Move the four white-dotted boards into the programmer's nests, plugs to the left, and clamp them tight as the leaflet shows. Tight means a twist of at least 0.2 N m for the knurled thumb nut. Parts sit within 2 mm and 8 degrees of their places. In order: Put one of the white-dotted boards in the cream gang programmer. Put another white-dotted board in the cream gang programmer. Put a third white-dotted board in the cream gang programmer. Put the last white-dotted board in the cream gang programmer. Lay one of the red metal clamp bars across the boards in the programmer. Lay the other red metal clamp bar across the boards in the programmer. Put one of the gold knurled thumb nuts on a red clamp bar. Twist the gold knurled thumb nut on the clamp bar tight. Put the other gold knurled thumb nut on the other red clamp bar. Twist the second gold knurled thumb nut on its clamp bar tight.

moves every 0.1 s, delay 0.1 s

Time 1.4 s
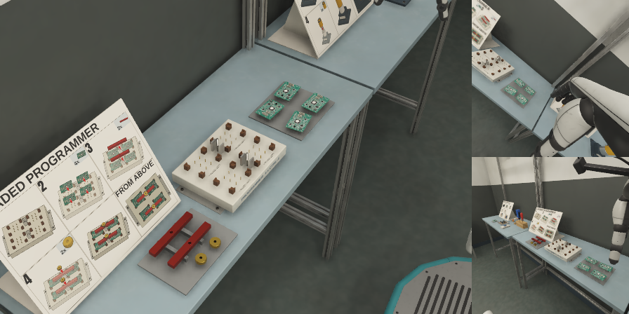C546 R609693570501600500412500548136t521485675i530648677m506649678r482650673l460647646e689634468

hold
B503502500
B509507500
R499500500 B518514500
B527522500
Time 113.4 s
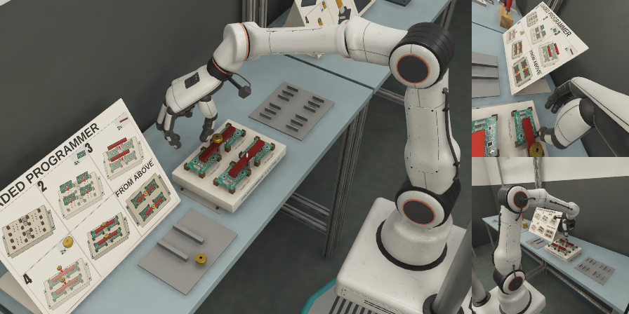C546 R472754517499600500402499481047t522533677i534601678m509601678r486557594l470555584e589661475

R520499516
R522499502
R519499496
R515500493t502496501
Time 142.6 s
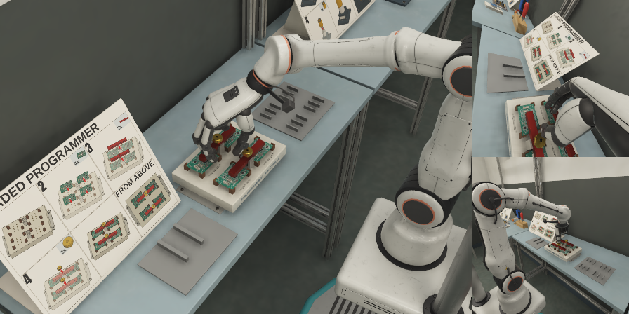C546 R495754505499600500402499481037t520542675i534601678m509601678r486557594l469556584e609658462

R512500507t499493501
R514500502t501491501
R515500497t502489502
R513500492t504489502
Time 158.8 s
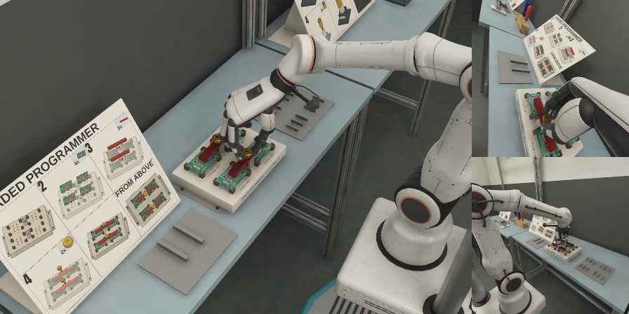C546 R507755506497600499402497481016t521544677i535582679m509581678r486557587l470558578e616659456

R501500500500501500500r499501496l500500497
R501500500500503500500r499501496l500501497
R501499500500505500500
R501499500500508500500t504530490i496484494m499487494r500501497l500501497
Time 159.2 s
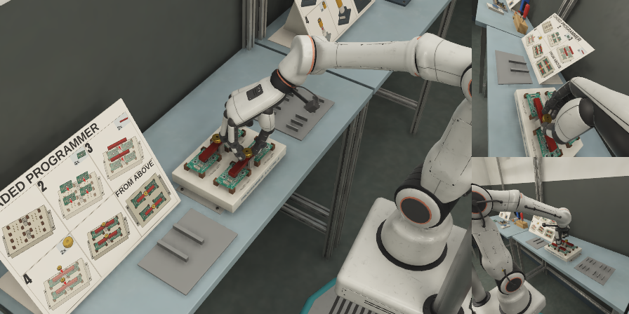C546 R507755506497600499401497485016t520544677i535581679m509581678r486558582l470559574e618659455

R501500500500512500500t504531489i495483494m499486493r500502498
R501500500500515500500t505535487i495482493m499485492
R501500500501515500500t506536486i495481492m500484491r499502499
R501500500501516500500t508536486r499502499
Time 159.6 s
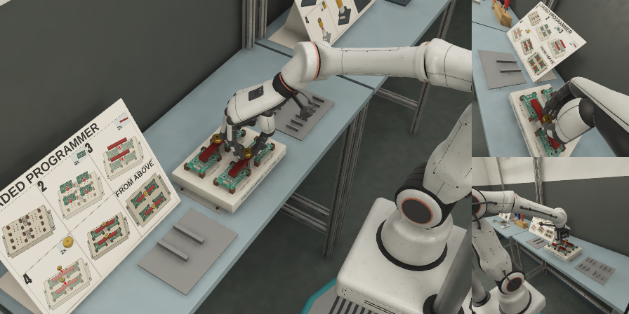C546 R507755506497600500400497506015t517546676i534581679m508582678r486560580l469559572e623660452

R501500500500516500500t509532488i496482493m500484492
R501500499500516500500t510528490i496485494m499485493r500501499
R500500499501516500500t510531489i496483493m498483492
R500500499501516499500t511535487i495481493m498481491
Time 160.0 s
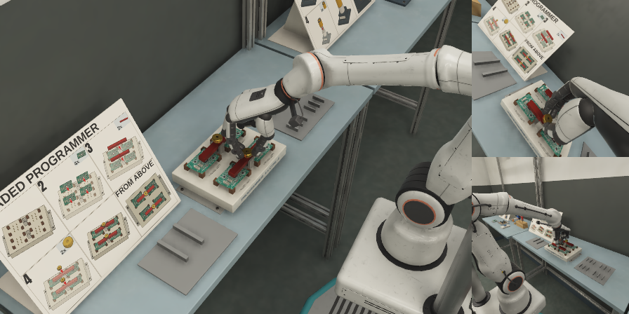C546 R507755505497600500405497530015t517545676i534580678m509583678r486561579l469559572e628661451

R501500499500516499500
R501500500500516500500t512535487
R501500500500516500500
R500500500500516499500
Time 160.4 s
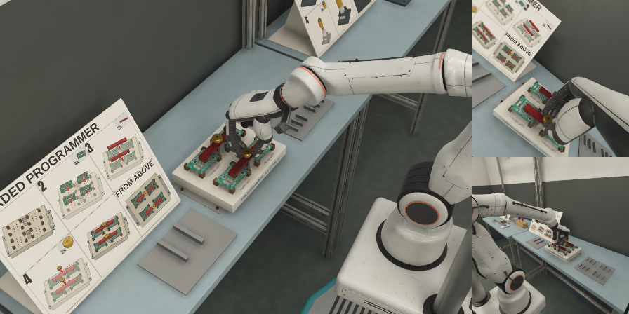C546 R507755505496600501415496552015t516546676i534580679m509583678r486561579l469559572e631662453

R500500500500516499500t513535487i496481492
R501500500500516499500
R501500501500517499500t515536487
R500500500500517499500
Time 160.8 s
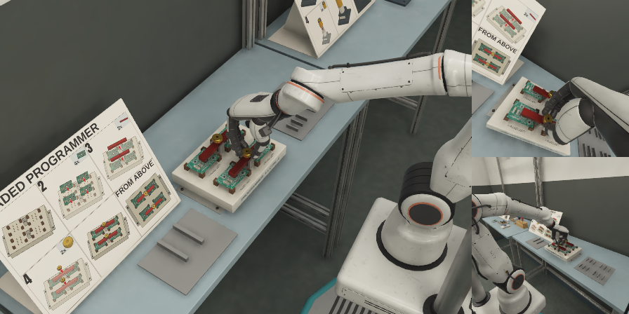C546 R507755505497600501430497571014t516546676i535579678m509583678r486561579l469559572e630661456

R500500500501516499500
R500500501500516499500t516536487
R500500501500517499500
R500500501500517499500t518536486m498481491
